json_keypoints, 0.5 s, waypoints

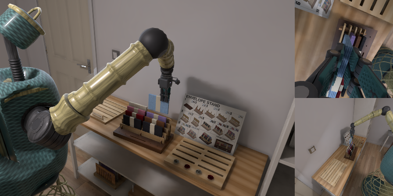R 810 -138 1096, 1 0 -100, -95 -32 0, 12. Base. Camera -136 -992 1744, 61 65 -45, 74 -67 3
{"arm": {"points": [809.7, -137.3, 1216.4, 825.5, -132.6, 1096.5, 795.3, -142.7, 1096.3]}, "base": [0.0, 0.0, 0.000]}

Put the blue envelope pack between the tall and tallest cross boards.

{"arm": {"points": [808.8, -136.6, 1164.2, 819.1, -133.8, 1044.2, 800.0, -140.2, 1044.1]}}
